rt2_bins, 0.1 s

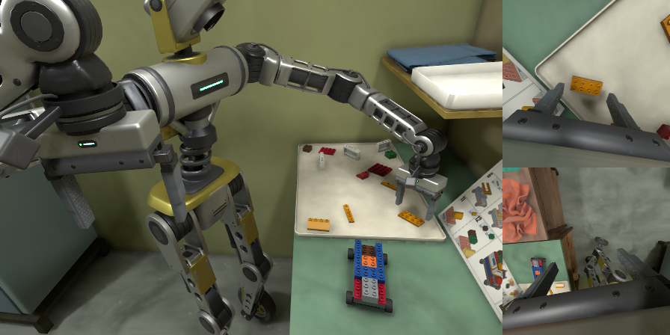R 289 -340 400, 0 0 -100, -81 -59 0, 110. L 530 309 47, 0 0 -100, -93 36 0, 79. Base. Camera 587 -455 609, -56 66 -51, 80 60 -10

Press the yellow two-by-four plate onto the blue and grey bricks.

0 128 128 128 128 128 128 0 128 128 122 128 128 128 71 128 128 128
